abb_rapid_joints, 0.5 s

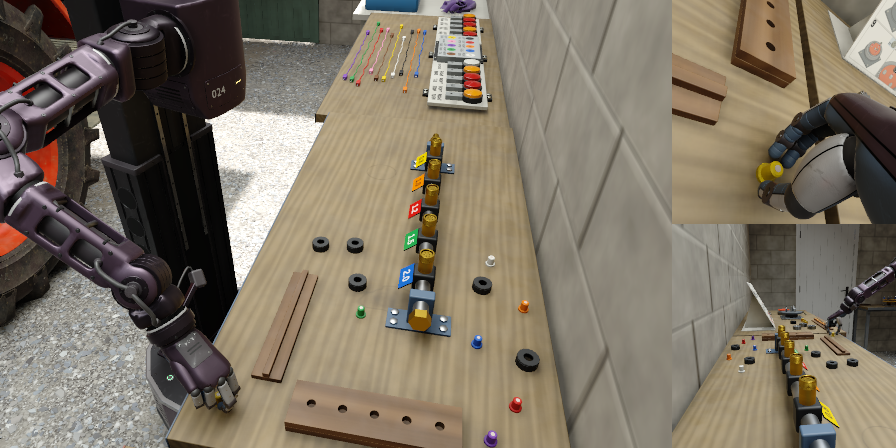R joints 82 86 -117 96 53 -24 47, 426 -459 859, 0 0 -100, 99 -16 0, 19, tips 13 23 104, 20 55 105, 5 55 105, -8 34 55, -18 33 50. Torso joints 698. Base. Camera 784 -764 1495, -38 71 -60, 88 48 0
MoveAbsJ [81.7,86.1,-116.7,95.9,52.9,-23.5,47.1], vmax, fine, tool0;
g_MoveTo 19.0;
Set_thumb [13.0,23.4,103.9];
Set_index [19.8,54.9,105.1];
Set_middle [5.3,55.2,105.1];
Set_ring [-8.3,33.7,55.3];
Set_little [-18.1,32.8,49.9];
Set_torso [697.7];
Set_base [0.0,0.0,0.0];

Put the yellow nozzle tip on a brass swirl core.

MoveAbsJ [81.5,86.0,-116.7,95.9,52.5,-23.4,47.5], vmax, fine, tool0;
g_MoveTo 8.3;
Set_thumb [12.9,29.4,104.7];
Set_index [19.8,50.6,105.1];
Set_middle [5.3,50.3,105.4];
Set_ring [-8.2,33.8,55.6];
Set_little [-18.0,32.8,49.9];
